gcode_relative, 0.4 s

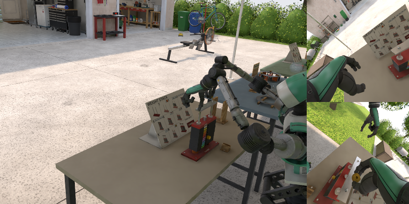R 541 -76 350, 0 0 -100, 26 97 0, 22, tips 15 28 124, 23 66 125, 6 65 126, -10 43 56, -22 42 51. L 560 218 381, 0 -1 -100, -98 18 -1, 48, tips 15 -15 124, 24 -78 126, 6 -78 125, -10 -41 66, -21 -39 60. Base. Camera 230 1488 907, 37 -85 -37, -91 -41 5

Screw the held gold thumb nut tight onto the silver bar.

T1 G91 G1 X-6.9 Y-27.7 Z-16.1 A-0.2 B-0.7 C0.0 S7.8
T2 G91 G1 X0.0 Y0.0 Z0.0 A0.0 B0.0 C0.0 S47.9
